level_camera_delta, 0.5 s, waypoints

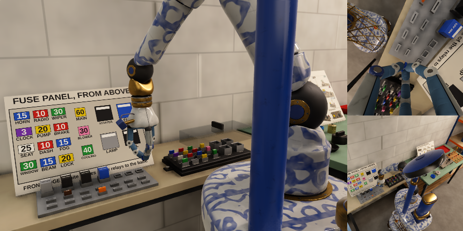R -96 290 751, -1 100 0, -47 -1 88, 1, tips 0 -11 146, 6 5 145, -5 5 145. Base. Camera 376, -1 22 97, 100 3 0

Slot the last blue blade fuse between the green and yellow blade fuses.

R608501555500500499501t500515492i485490489m515489488 B500500500
